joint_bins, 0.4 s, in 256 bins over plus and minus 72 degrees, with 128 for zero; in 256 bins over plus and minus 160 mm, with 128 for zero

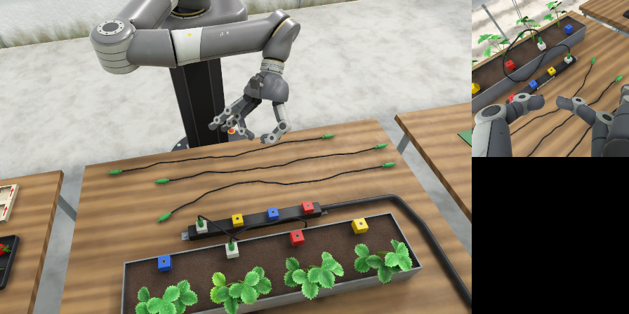R joints 41 92 85 129 106 -146 99, 584 50 1024, 55 -42 -72, -71 -68 -15, 18, tips 0 -22 158, 30 125 157, 0 20 160, -30 122 159. Torso joints 874. Base. Camera 1091 -137 1621, -61 15 -78, 30 95 -5

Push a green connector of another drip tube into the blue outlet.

108 124 133 105 140 147 135 31 128 128 128 128 128 128 128 128 128 128 128 128 129 128 128 128
